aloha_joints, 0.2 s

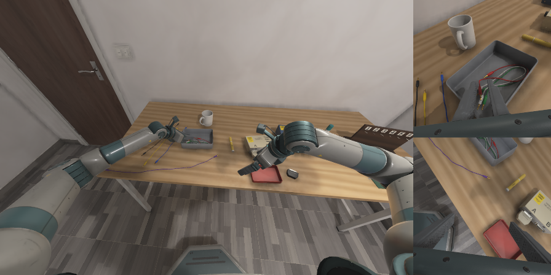R joints 54 56 -57 143 -117 91 36, 472 -213 170, 32 21 -92, 64 -76 6, 128. L joints 55 33 -68 87 -124 43 7, 762 76 52, 51 -51 -69, -71 -71 0, 25. Torso joints 705. Base. Camera 137 -5 672, 70 -3 -71, -4 -100 0
[0.956, 0.569, -1.193, 1.526, -2.163, 0.756, 0.115, 0.20, 0.942, 0.973, -0.990, 2.491, -2.038, 1.585, 0.633, 1.00, 0.705, 0.000, 0.000, 0.000]

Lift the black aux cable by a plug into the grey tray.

[0.975, 0.690, -1.184, 1.685, -2.134, 0.801, 0.159, 0.20, 0.943, 0.973, -0.990, 2.491, -2.038, 1.586, 0.633, 1.00, 0.705, 0.000, 0.000, 0.000]
